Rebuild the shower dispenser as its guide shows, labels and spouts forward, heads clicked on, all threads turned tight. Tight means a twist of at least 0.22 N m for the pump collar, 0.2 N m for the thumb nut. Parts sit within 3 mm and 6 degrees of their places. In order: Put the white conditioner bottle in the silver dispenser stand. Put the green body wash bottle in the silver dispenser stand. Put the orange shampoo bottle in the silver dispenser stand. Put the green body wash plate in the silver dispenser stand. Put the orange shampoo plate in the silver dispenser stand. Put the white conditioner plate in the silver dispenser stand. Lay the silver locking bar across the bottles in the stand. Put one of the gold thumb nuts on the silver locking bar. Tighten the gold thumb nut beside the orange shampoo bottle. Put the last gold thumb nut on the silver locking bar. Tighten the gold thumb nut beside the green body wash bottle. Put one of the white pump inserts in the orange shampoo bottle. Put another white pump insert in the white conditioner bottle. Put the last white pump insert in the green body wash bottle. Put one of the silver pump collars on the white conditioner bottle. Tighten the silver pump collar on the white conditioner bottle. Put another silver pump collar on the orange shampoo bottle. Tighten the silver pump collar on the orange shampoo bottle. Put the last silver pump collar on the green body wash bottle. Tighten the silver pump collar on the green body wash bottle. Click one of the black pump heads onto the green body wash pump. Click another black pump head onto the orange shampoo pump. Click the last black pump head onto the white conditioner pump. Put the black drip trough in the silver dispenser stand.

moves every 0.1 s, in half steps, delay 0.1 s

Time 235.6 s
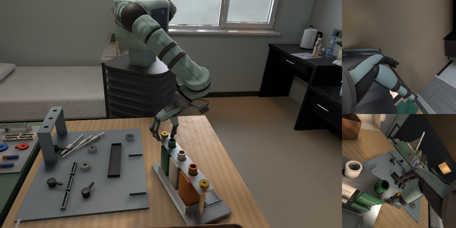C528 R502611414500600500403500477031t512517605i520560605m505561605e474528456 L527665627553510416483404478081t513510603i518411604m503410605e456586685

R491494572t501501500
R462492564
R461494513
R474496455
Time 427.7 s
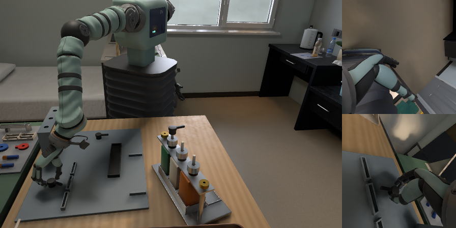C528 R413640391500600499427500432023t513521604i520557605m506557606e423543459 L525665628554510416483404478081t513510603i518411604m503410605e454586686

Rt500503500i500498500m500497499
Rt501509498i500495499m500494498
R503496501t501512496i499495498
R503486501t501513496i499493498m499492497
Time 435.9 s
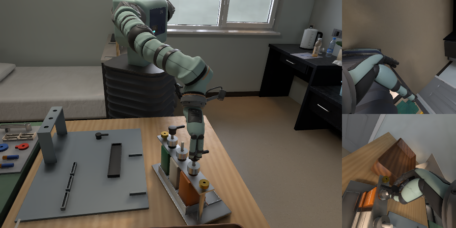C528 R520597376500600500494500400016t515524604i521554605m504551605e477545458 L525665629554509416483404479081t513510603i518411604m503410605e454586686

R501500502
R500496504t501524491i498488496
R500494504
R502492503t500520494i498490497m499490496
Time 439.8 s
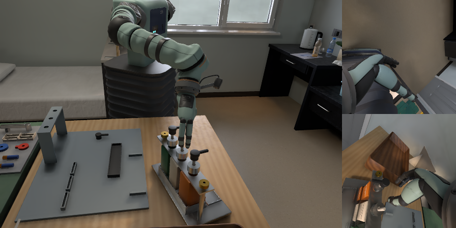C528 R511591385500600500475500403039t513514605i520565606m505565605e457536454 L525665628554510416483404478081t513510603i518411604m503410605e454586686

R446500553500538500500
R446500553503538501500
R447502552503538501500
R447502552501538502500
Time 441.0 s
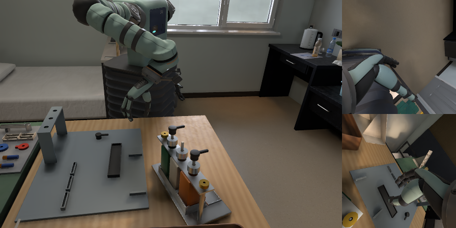C528 R476593418500600500411500454039t513514605i520565606m505565605e434521458 L525665628554510416483404478081t513510603i518411604m503410605e454586686

R447500552500538500500
R447500552502538499500
R447502552503538501500
R449502551501536502500
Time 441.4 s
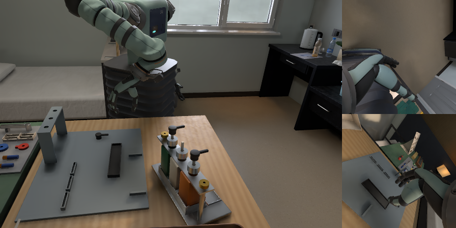C528 R464594429501600500402501481039t513514605i520565606m505565605e428515461 L525665628554510416483404478081t513510603i518411604m503410605e454586686

R449500551501536502500
R447500552503538501500
R447502552502538499500
R447502552500538500500
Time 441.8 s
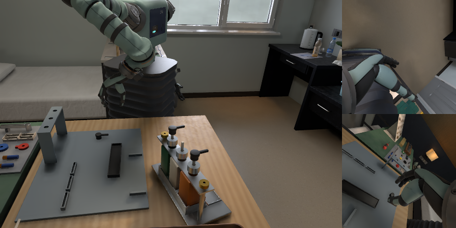C528 R452595440500600500400500508039t513514605i520565606m505565605e422508466 L525665628554510416483404478081t513510603i518411604m503410605e454586686

R449502551501538502500
R451504550503538501500
R455514545502538499500
R461530539500536500500
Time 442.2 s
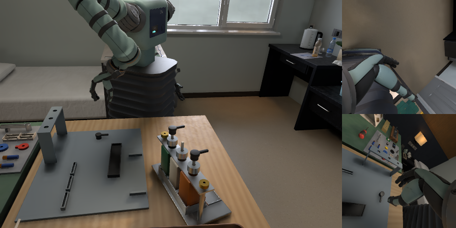C528 R440597451500600500407500536039t513514605i520565606m505565605e418503471 L525665628554510416483404478081t513510603i518411604m503410605e454586686

R471554530501536502500
R482574521503536501500
R489586512500536500500
R492588510500534500500
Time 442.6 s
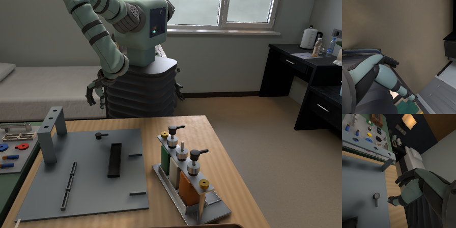C528 R434610457500600501420500561039t513514605i520565606m505565605e421510466 L525665628554510416483404478081t513510603i518411604m503410605e454586686

R492580510500530500500
R494564509498524501500
R497544507498516501500
R499528506500510500500
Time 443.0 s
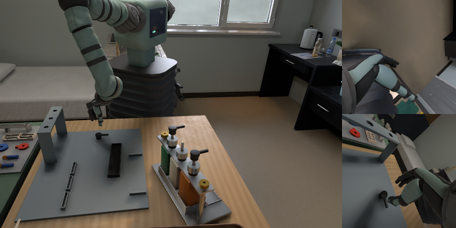C528 R432628458500600500435500576039t513514605i520565606m505565605e425520461 L525665628554510416483404478081t513510603i518411604m503410605e454586686

R502514503
R503504501
R503500501
hold
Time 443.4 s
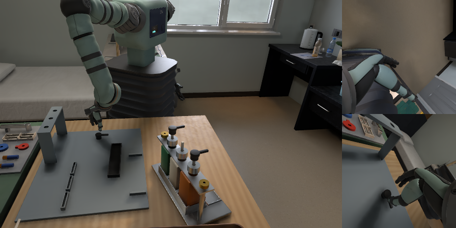C528 R432631459500600501437500578039t513514605i520565606m505565605e426522460 L525665628554510416483404478081t513510603i518411604m503410605e454586686

hold
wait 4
R506496501
hold
R503498501
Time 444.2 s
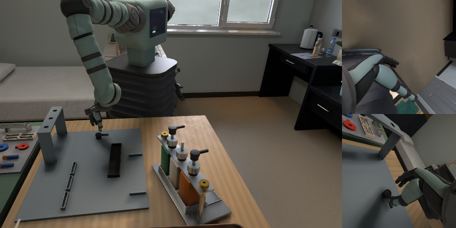C528 R432631459500600501437500578039t513514605i520565606m505565605e426522460 L525665628554510416483404478081t513510603i518411604m503410605e454586686

hold
hold
R501508502
R500518500497502499500
R500526500
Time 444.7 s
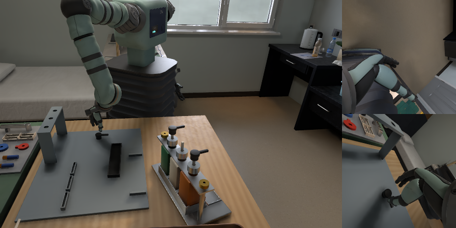C528 R432633459500600500437500578039t513514605i520565606m505565605e426523459 L525665628554510416483404478081t513510603i518411604m503410605e454586686

R503530501
R503524501
R503516501
R503506501
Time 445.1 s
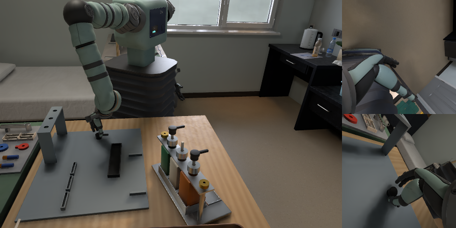C528 R432639458500600500438501578039t513514605i520565606m505565605e428528458 L525665628554510416483404478081t513510603i518411604m503410605e454586686

hold
hold
R501496502t500506500i500494500m500494500
Rt500511500i500489500m500490500
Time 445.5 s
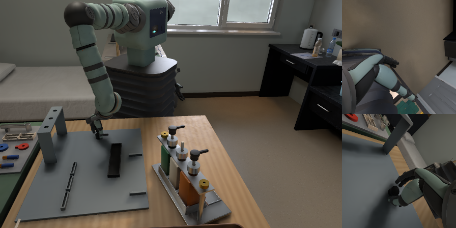C528 R432640458501600499438501578037t513514605i520564606m505564605e428529458 L525665628554510416483404478081t513510603i518411604m503410605e454586686

Rt500506499i499497499m500498499
Rt500501500i500498500m500499500
Rt499503500i500497500m500496500
Rt500505499i500495499m500496499
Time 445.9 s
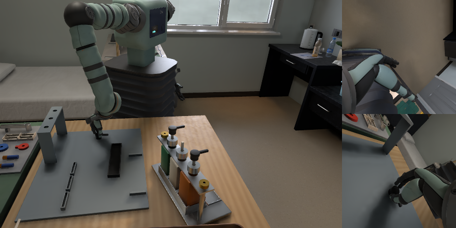C528 R432640458500600499438501578026t513520604i520558606m505559605e428529458 L525665628554510416483404478081t513510603i518411604m503410605e454586686

Rt500501500i500498500m500499500
Rt500501500i500499500m500499500
Rt500508498i499496499m500496499
Rt501515496i499492498m500492498
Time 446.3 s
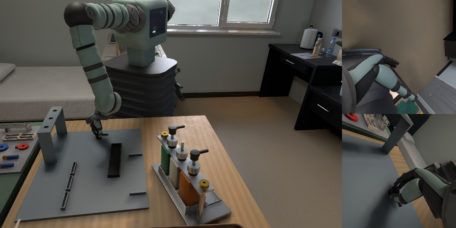C528 R432640458500600499438501578020t513523604i520555605m505556605e428529458 L525665628554510416483404478081t513510603i518411604m503410605e454586686

Rt502518494i499491497m500491496
Rm500492497
R503492501i498491498m500491497
R503482501
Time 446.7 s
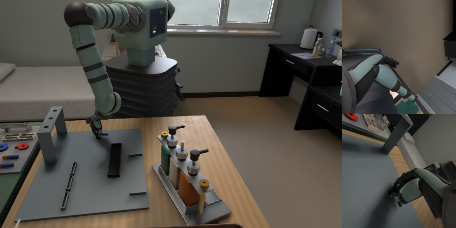C528 R432639458500600499438501578017t513525604i520554605m506555605e428528458 L525665628554510416483404478081t513510603i518411604m503410605e454586686

R501466502
R501452502t501515495
R504440502t501513496i499493497m499493497
R504430502t501512497i499494498m499494498
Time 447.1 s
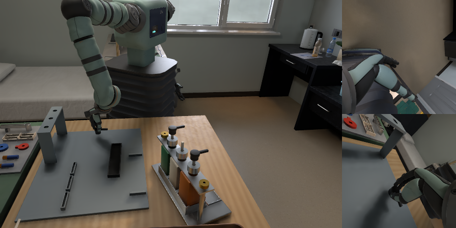C528 R432630458501600499438501578017t513525604i520554605m506555605e425520461 L525665628554510416483404478081t513510603i518411604m503410605e454586686

R503430501t501510497
R501438502t501511497
R502452503t501512497
R503466501
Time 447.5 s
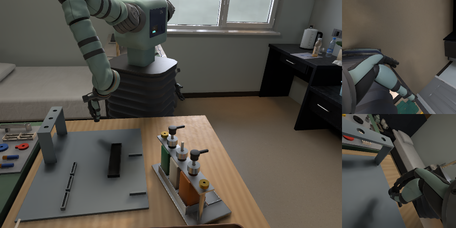C528 R432617459501600499438501578018t513524604i520554605m505555605e421511465 L525665628554510416483404478081t513510603i518411604m503410605e454586686

R503480501
R503490501
hold
hold
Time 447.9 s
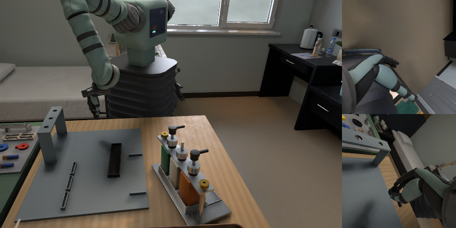C528 R432615459501600499438501578018t513524604i520554605m505555605e421509466 L525665628554510416483404478081t513510603i518411604m503410605e454586686

Rt500511497
B499498507
B497494520
R502498499 B494490534
Rt500510497i500495499 B492487546
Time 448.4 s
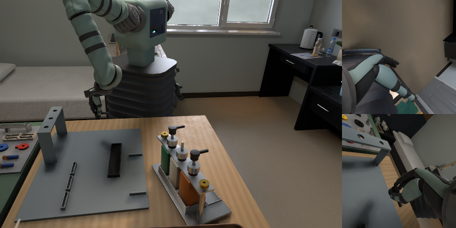C528 R436614457500600499435501576018t512524604i520554605m505555605e426509462 L522665630557509418484404478081t513510603i518411604m503410605e446586684

Rm500495498 B490484556
B489482564
Rt501509498 B489480570
B489479573
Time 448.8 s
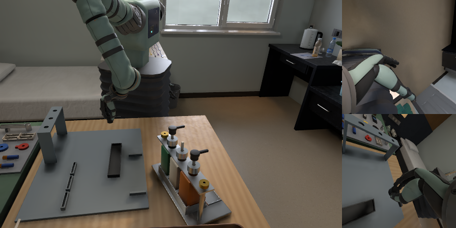C528 R452615447501600499422501563018t512524604i520554605m505555605e443509451 L507665633571509430488404475081t513510603i518411604m503410605e421586672

Ri499496499 B488479572
Rt501509498 B489480569
Rt501508498m500496499 B490482564
Ri499497499 B491484555
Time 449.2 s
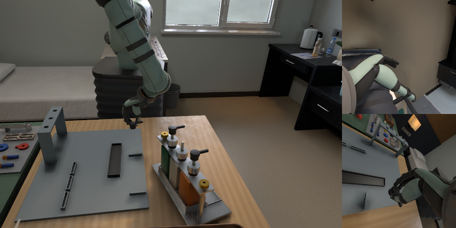C528 R475615440501600500411501545018t512524604i520554605m505555605e465509442 L488665633584510447494404473081t513510603i518411604m503410605e397586654

Rt501507498 B492487544
B494491532
B497495519
Rt500509498i500496499m500495498
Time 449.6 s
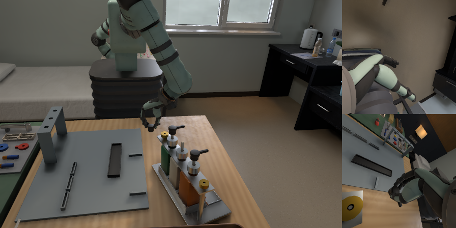C528 R489615438501600500406501533019t513524604i520554605m505555605e476509439 L478665631590510458497404473081t513510603i518411604m503410605e387586643

R503496505t500510498i500495499
Rt501511497i499494498m500494497
Rm500494498
Rt501510498i499495499
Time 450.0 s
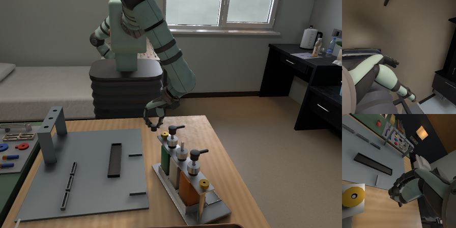C528 R490615439501600500406501533018t512524604i520554605m505555605e476509439 L478665632590510458498404473081t513510603i518411604m503410605e387586643

Rm500495499
hold
Rt500508498i499496499m500496499
Rt500506498i499497499
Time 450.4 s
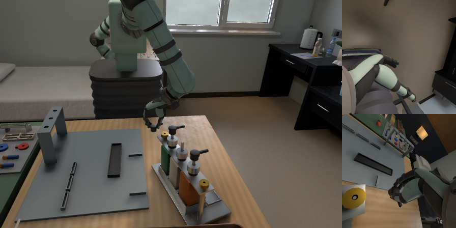C528 R489615438501600500406501533018t512524605i520554605m505555605e476509439 L477665631590510458497404473081t513510603i518411604m503410605e387586643

Rt500504499i500498499m501497499
R501492502t500503499
R503480501i500499500m500498499
R503464498500502500500
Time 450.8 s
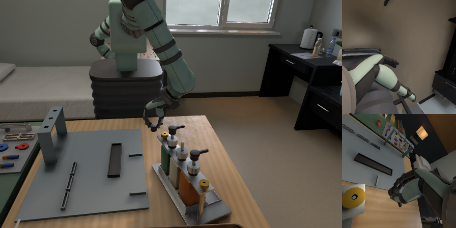C528 R489614438501600500406501533019t512523605i520554605m506555605e475508439 L478665632590510458498404473081t513510603i518411604m503410605e387586643

R504448495500504500500t501506499i499498500m500497499
R506432494500506500500t501507498i499497499
R510416489500506500500m500496499
R514408477501508502500t501506499
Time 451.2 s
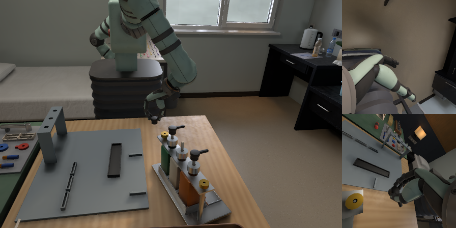C528 R490602436501600500407501536019t512523604i520554605m506555605e469500443 L478665631590510458498404473081t513510603i518411604m503410605e387586643

R524414459499510503500t501507498i500496499
R535432438498512501500t501510498m500495498
R545460420500512500500t501510498
R552482409500512500500t501509498i499496499
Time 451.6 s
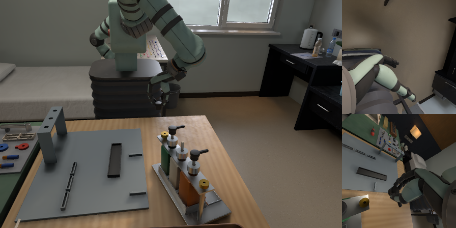C528 R496585426501600499410501543018t513524604i521554605m505555605e470498444 L477665632590509458497404473081t513510603i518411604m503410605e387586643

R553494403500512500500t500507498
R551500404498510501500t500506499i499497500m500496499
R549500408498510501500t500505499m500497499
R544504419498510501500i500498499
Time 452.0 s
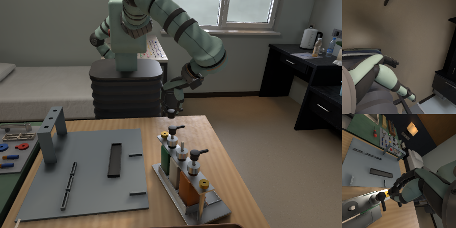C528 R507584404500600500414500551019t513523604i520554606m505555605e482514438 L478665631590510458498404473081t513510603i518411604m503410605e387586643

R535518438497508499500t500504499
R523530462497506499500t500503499i500499499m500498499
R513530483
R506524494497502502500t501506499m500497499
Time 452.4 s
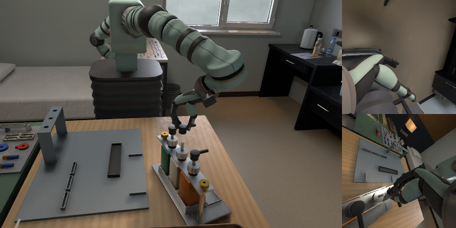C528 R513589393501600501417500556019t513522604i521554605m505555605e491530437 L478665631590510458498404473081t513510603i518411604m503410605e387586643

R502514499t501510498i499497499m500496498
R501504502t501513497i499495499m500494498
Rt501512497
Rt501510497
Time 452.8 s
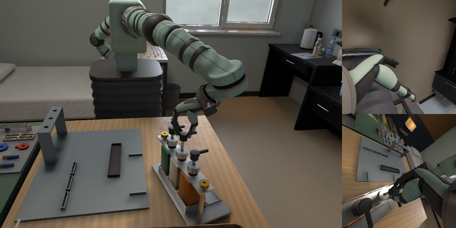C528 R513592392500600500417500556018t513524604i520554605m506555605e493533437 L478665632590510458498404473081t513510603i518411604m503410605e387586643

Rt501508498i499496499m499495498
Rt500507498
Rt500506499i499497500m500496499
Rt500505499
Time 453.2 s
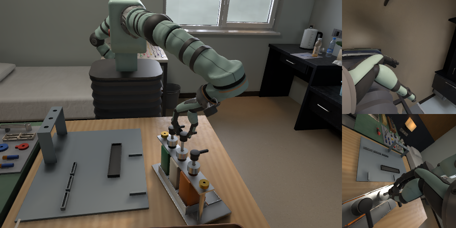C528 R513592392500600499417500556018t513524604i520554605m505555605e493533437 L478665631590510458498404473081t513510603i518411604m503410605e387586643

Rt500506499i500497499
Rt500505499i500498499m500497499
R499498503t500504499i500499499m500498499
R498500504497498499500t500503499
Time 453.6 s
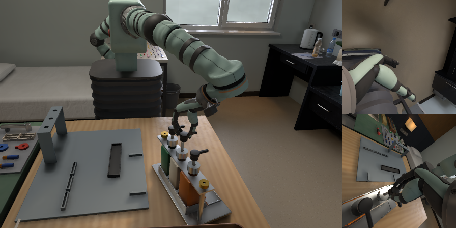C528 R513592392500600499417500556019t513523605i520554605m506555605e493533437 L478665631590510458498404473081t513510603i518411604m503410605e387586643

R498500504496496500500
R499500503496496500500t500504499
R499502503t501508499i499497500m500496499
R499504503t501511497i499496499m500495498
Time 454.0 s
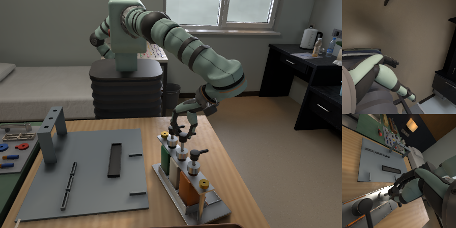C528 R513593392500600497416502554019t513523604i520554605m506555605e491531437 L478665632590510458498404473081t513510603i518411604m503410605e387586643

R502506503t501511497i499495499
R501504502t501508498i499496499
R501502502t500506499i500497499m499496499
R503504501
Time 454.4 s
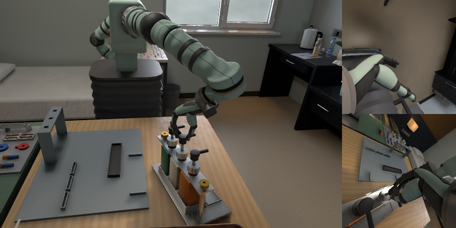C528 R513594392500600497416502554018t513524604i520554605m506555605e491532437 L478665632590510458498404473081t513510603i518411604m503410605e387586643

Rt500506499m500497499
Rt500506499i499498500
Rt500505499
hold
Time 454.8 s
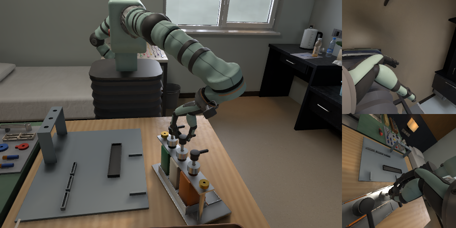C528 R513595392500600497416502554019t513523605i520554605m505555605e491532437 L477665632590510458498404473081t513510603i518411604m503410605e387586643

R501502502t500504499i500498499m500498499
Ri500499499
Rt500503499m500499500
Rt501507499i500498500m500497500
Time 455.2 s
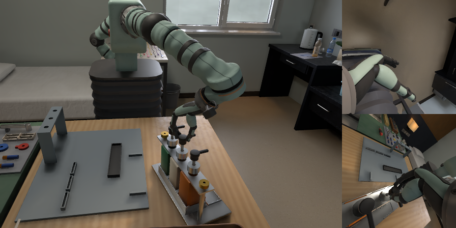C528 R513595392500600497416502554019t513523604i520554605m505555605e491532437 L478665632590510458498404473081t513510603i518411604m503410605e387586643

Rt501511497i499496499m500495499
R503502501t502520494i498491498m499491497
R503508501t503531486i497485494m499485493
R504512500t505537480i497481492m499481490
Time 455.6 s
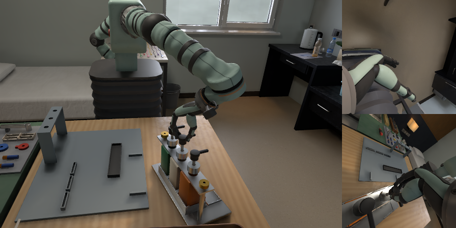C528 R513595392500600497416502554017t513525604i520554605m505555605e492533437 L477665632590510458498404473081t513510603i518411604m503410605e387586643

R506514499
R506518499t504536481m499481491
R505518497t504535482
R505520497t504533483i496483493m497482492
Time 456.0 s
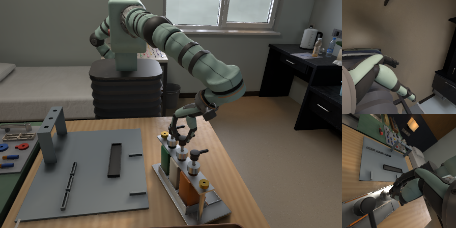C528 R513597391500600496416502555016t513525604i521553605m507555605e493535437 L477665632590509458497404473081t513510603i518411604m503410605e387586643

R505518497t504531485i496485494m497484493
R505516497t504528487i497486495m498485494
Rt504527489i497487496m499486495
Rt504526489
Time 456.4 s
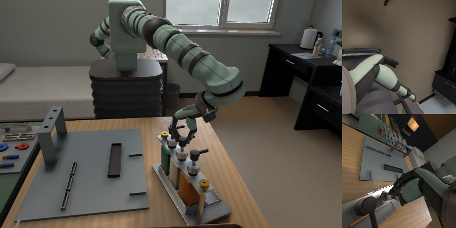C528 R513597391500600496416502555016t512525604i521553605m506555604e493536437 L477665632590509458497404473081t513510603i518411604m503410605e387586643

hold
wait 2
R506510501
R505504504t504527489i497486495
R505500504
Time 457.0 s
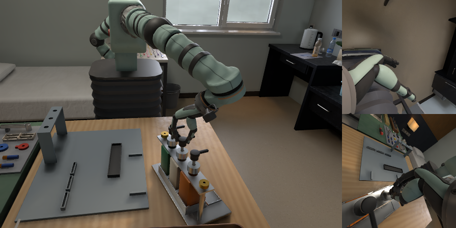C528 R513597392500600496416502554016t512525604i521553605m506555605e492534437 L477665632590509458497404473081t513510603i518411604m503410605e387586643

R504496507
R503496508498500501500
R501494506
R501494506t504526489i498487495
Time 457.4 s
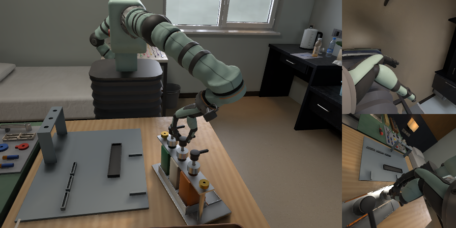C528 R513597392499600496416502554017t512525604i520553605m506555605e491532437 L478665631590510458498404473081t513510603i518411604m503410605e387586643

hold
Rt503525490i498488495m499487494
Rt503524491i498489496m499487495
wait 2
R501496506500504500500t501513496i499494498m499493497
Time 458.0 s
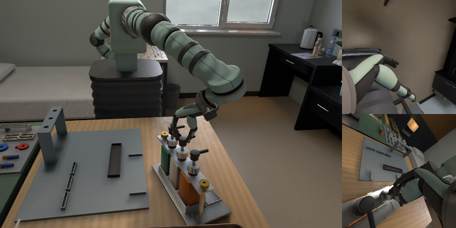C528 R513597392499600496416502554017t512525604i521553605m506555605e491532437 L478665631590510458498404473081t513510603i518411604m503410605e387586643

R501496506500506500500t500501500i499500500m500500499
R503496505498510501500t500499500i500501500m500501500
R504496507497512502500
R503498508498508501500
